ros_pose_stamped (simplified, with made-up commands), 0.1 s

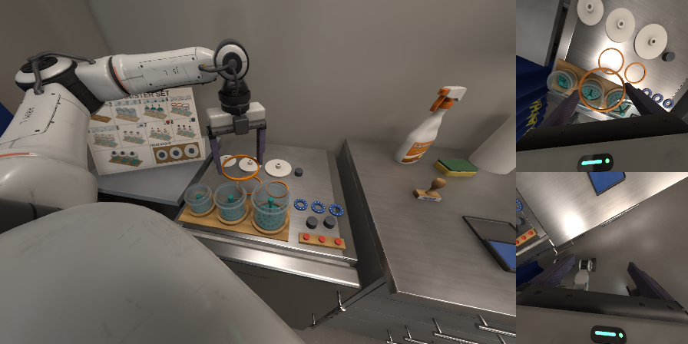R 400 -300 245, 0 0 -100, -11 -99 0, 128. L 397 343 160, 0 1 -100, 88 -48 0, 109. Base. Head 40 42. Camera 134 54 479, 57 48 -67, 64 -76 0
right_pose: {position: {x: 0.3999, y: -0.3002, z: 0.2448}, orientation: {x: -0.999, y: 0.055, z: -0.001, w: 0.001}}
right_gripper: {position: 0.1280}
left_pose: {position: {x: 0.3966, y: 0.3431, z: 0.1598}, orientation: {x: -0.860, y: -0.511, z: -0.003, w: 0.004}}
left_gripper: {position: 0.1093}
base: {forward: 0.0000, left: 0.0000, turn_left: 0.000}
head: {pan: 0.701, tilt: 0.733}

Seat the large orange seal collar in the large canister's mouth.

right_pose: {position: {x: 0.4000, y: -0.3005, z: 0.2451}, orientation: {x: -0.999, y: 0.055, z: -0.001, w: 0.002}}
left_pose: {position: {x: 0.3945, y: 0.2942, z: 0.1631}, orientation: {x: -0.860, y: -0.510, z: -0.001, w: 0.001}}
left_gripper: {position: 0.1034}
base: {forward: -0.0001, left: 0.0000, turn_left: 0.000}
head: {pan: 0.699, tilt: 0.733}
